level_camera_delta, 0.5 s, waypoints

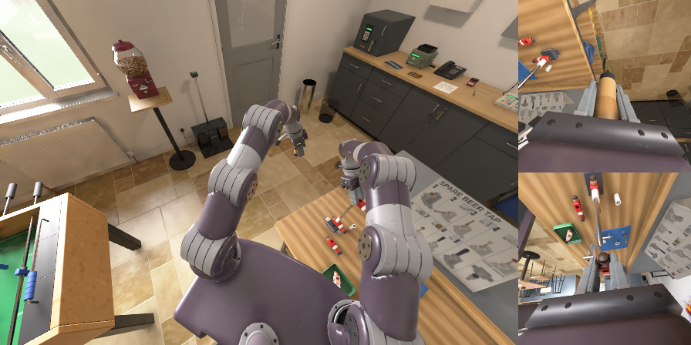R 403 661 353, 31 81 -49, 84 1 54, 22. L 195 632 597, 34 94 6, -17 0 99, 31. Base. Camera 958, 0 80 60, 100 0 0

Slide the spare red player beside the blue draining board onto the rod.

R494507505500506500478 L500500500500500500490 B500500500
